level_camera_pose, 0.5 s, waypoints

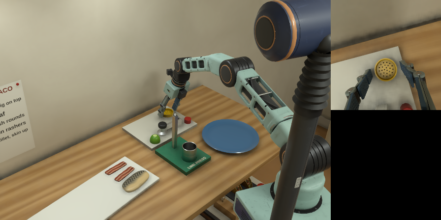R 23 985 1521, -23 94 25, 74 0 68, 76. Base. Camera 1025, 1 54 84, 100 -1 0
R506746630477594525574500568076 B500500500

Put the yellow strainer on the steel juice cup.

R506746630477594525574500567049
